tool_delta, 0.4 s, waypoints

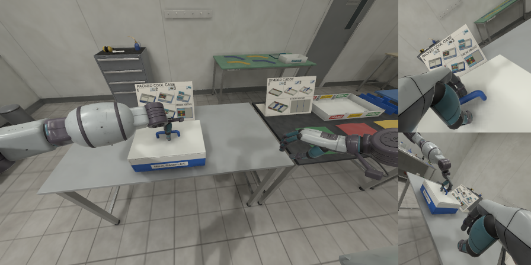R 375 442 343, -25 94 25, -66 -35 66, 26, tips 21 35 154, 30 81 154, 6 81 154. L -173 533 542, 0 100 2, 20 2 -98, 42, tips 21 -26 153, 30 -91 154, 6 -85 155. Base. Head -7 44. Camera 684, 0 69 72, 100 0 0

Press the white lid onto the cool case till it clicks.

R500500501500500500501t500500500i500500500m500501500 L500500484500500500522t500517499i500496501m500490500 B500500500 E500500
